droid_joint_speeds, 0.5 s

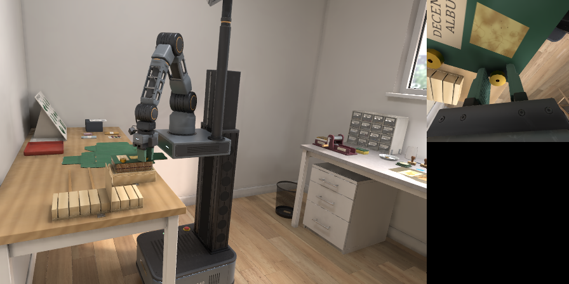R joints -43 27 127 0 26 102, 318 244 105, 1 0 -100, -85 -53 -1, 30. Torso joints 551. Base. Camera 612 1355 460, -47 -85 -23, -88 47 8

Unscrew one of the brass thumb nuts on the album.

[0.01, -0.01, 0.01, 0.02, -0.01, 2.00, 1.00, 0.000, 0.000, 0.000, 0.000]
